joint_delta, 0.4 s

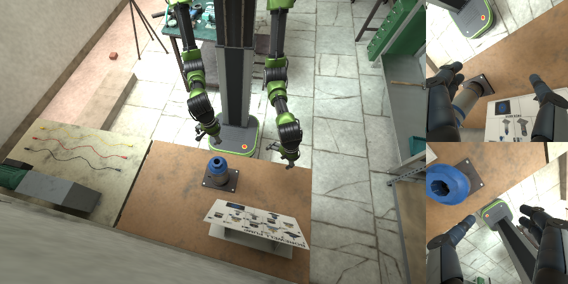R joints -24 31 85 15 -97 142, 588 3 1153, -11 -27 -96, -40 -87 29, 76, tips 0 -47 145, 12 46 146, -12 46 147. L joints 14 20 82 -15 -84 -141, 575 348 1038, -17 -24 -96, 56 78 -29, 116, tips 0 67 146, 12 -66 147, -12 -66 147. Torso joints 836. Base. Camera 1019 224 1961, -44 -21 -87, -24 96 -10

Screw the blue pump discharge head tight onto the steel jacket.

R511442610523426460501t500499500i500501500m500500500 L500501498500501500500t500501500i500500500m500500500 B500500500
